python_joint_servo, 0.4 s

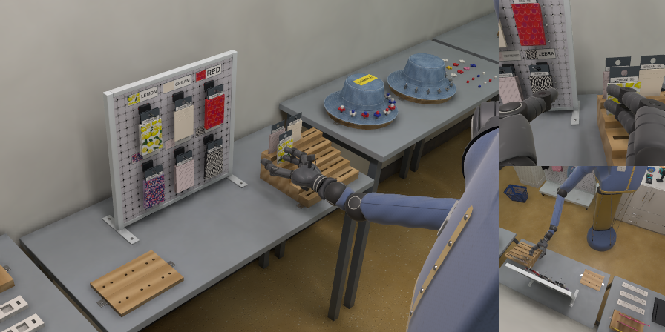R joints -17 39 9 81 22 3 142, 675 -882 928, 89 -45 -1, -45 -88 -12, 84, tips 0 -54 177, 15 53 178, -15 53 178. Torso joints 914. Base. Camera 221 834 2076, 26 -79 -56, -94 -34 5
arm.servo_j([-0.297, 0.686, 0.159, 1.411, 0.383, 0.058, 2.476])
arm.gripper.move(0.084)
arm.move_thumb(0.000, -0.054, 0.177)
arm.move_index(0.015, 0.053, 0.178)
arm.move_middle(-0.015, 0.053, 0.178)
torso.move(0.914)
base.move(0.000, 0.000, 0.000)

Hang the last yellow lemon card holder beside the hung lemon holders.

arm.servo_j([-0.318, 0.722, 0.209, 1.293, 0.352, 0.161, 2.552])
